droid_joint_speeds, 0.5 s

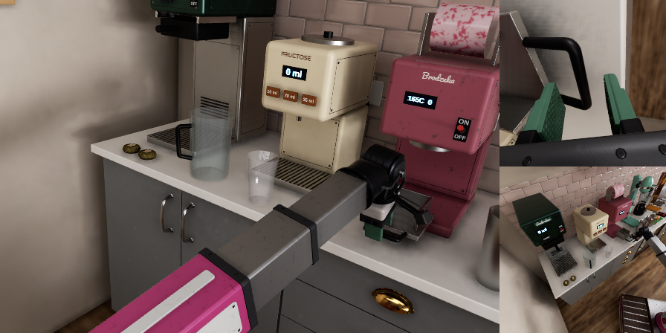R joints 56 106 136 136 4 -86 79, 420 -694 72, 25 -25 -94, -66 66 -35, 44. Camera -403 -230 561, 91 -17 -38, -15 -99 7

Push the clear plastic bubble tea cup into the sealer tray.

[-0.17, 0.19, 0.020, 0.020, -0.05, -0.33, -0.05, 0.54]
